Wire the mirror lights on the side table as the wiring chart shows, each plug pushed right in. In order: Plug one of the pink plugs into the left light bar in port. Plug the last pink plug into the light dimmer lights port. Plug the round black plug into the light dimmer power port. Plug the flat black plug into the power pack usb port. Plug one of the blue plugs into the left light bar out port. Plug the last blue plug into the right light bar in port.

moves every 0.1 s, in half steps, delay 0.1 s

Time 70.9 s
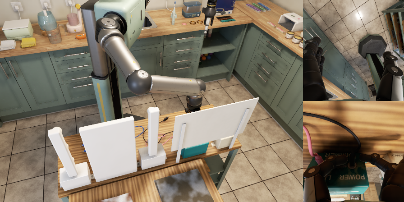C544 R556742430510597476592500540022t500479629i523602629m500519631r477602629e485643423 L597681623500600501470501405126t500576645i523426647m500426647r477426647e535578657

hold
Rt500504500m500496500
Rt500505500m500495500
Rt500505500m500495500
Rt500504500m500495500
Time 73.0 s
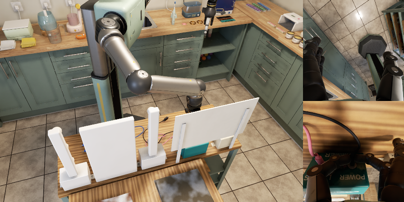C544 R556742430510597476592500540005t500486628i523583643m500508630r477586642e485643423 L596681623500600501470501405126t500576645i523426647m500426647r477426647e535578657

Rt500515490i500496502r500499500
R501496494r500498501
R501496492r500496502
hold
R502494490
R504494486i500499500m500478485r500497501
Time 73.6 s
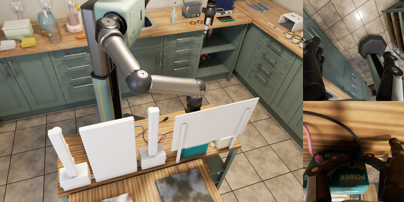C544 R556742430510597476592500540005t500486628i523579645m500508629r477582643e485643423 L596681623500600501470501405126t500576645i523426647m500426647r477426647e535578657

R505496483
R505496481
R505496481r500498501
R505496479
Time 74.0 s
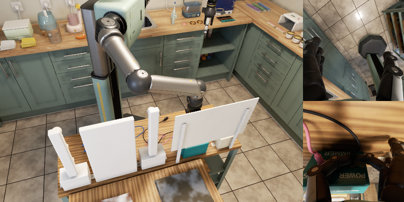C544 R556741429510597477592500540005t500486629i523577645m500508630r477579644e485643423 L596681623500600501470501405126t500576645i523426647m500426647r477426647e535578657

R505496479m500478484
R505496479
hold
hold
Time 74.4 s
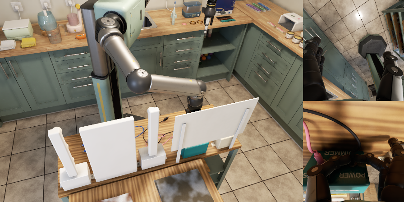C544 R556741428510597477592501540005t500486629i523577645m500508630r477578645e485643423 L596681623500600500470500404126t500576645i523426647m500426647r477426647e535578657

hold
R502496488t500508496m500488493
R501496494t500500499m500499500
R498496500t500499500m500500501
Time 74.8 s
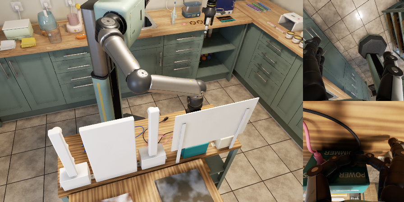C544 R556741428510597476592500540005t500486629i523577645m500508630r477578645e485643423 L596681623500600501470500405126t500576645i523426647m500426647r477426647e535578656

R495496503m500501500
R495488507t500499500
R492478513500498498500m500501499
R489468520500492498500t500495499i500502499m500505499r500502499
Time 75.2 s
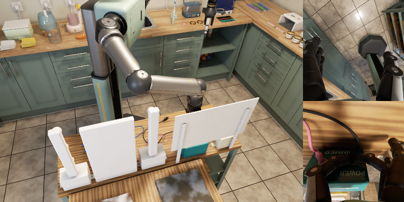C544 R556740429510597476592500540008t500484629i523577645m500510630r477578645e485643423 L597681622500600501470501405126t500576645i523426647m500426647r477426647e535578656

R484462524503486496500t500494500i500512494m500509500r500513493
R482462525503478496500t500495500i500514492r500519489
R480468525502472498500t500498501i500514492r500519488
R478474527502468498500i500513491r500512491
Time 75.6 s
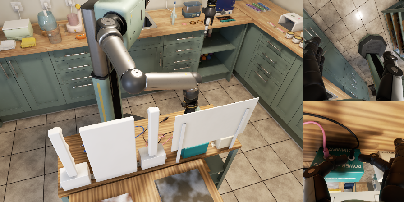C544 R553732435516596479586497551020t500479629i523588640m500517630r477591638e480640420 L596680623500600501470501405126t500576645i523426647m500426647r477426647e535578657

R474480526502466498500i500511492r500508494
R474484526502464498500i500509493r500505496
R472486526502462500500e470490487
R469488528500462500500e473488490
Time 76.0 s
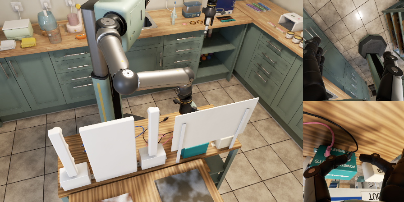C544 R548728441521597486569495572022t500479629i523601631m500519630r477602630e473638417 L596681623500600501470501405126t500576645i523426647m500426647r477426647e535578657

R469492528500462500500
R469496528500464500500
R467498527500464500500
R468500525500464500500
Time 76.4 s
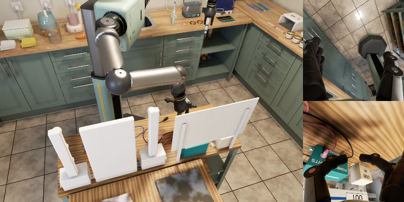C544 R542727447525597492546496589022t500479629i523602630m500519630r477602630e466636415 L596681623500600501470501405126t500576645i523426647m500426647r477426647e535578657

R466502525500462500500
R466502525500462500500
R468504525500464500500
R468508525500464500500
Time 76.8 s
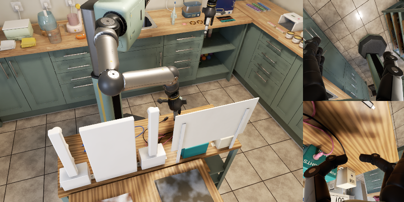C544 R535727453526597499519496598022t500479629i523602630m500519630r477602630e459636413 L596680623500600501470501405126t500576645i523426647m500426647r477426647e535578657

R470510524500462500500
R470510522500462500500
R470512522498464498500
R472516522498464498500
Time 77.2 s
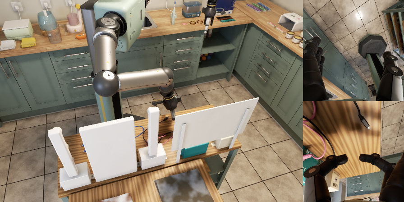C544 R529730458525597506490496599022t500479629i523602630m500519630r477602630e455637413 L597681623500600501470501405126t500576645i523426647m500426647r477426647e535578657

R475516520498464500500
R475518518498462500500
R477520517498464498500e496498499
R479522515498466498500
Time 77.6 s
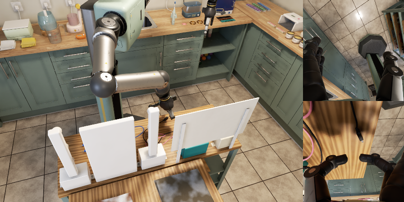C544 R524734462523597512463498593022t500479629i523602630m500519630r477602630e452638412 L596681623500600501470501405126t500576645i523426647m500426647r477426647e535578657

R482520513498468498500
R484520510498474500500
R489516506498482500500
R493508505498490498500
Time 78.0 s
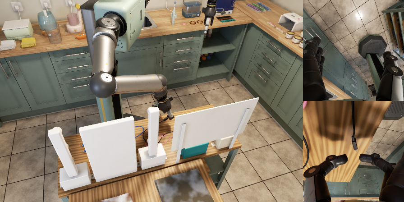C544 R520739465521597515444499583022t500479629i523602630m500519630r477602630e451639412 L596680623500600501470501405126t500576645i523426647m500426647r477426647e535578657

R495500503500496498500
R498498502
hold
hold
hold
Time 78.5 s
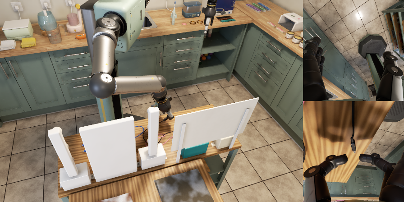C544 R520740465521596516441500581022t500479629i523602630m500519630r477602630e451639412 L596680623500600501470501405126t500576645i523426647m500426647r477426647e535578657

R493514503498492502500t500503500m500497501
R487530504498484502500t500504498i500499501m500495498
R489534502t500501500i500501499m500499501
R496528499t500501499m500498499
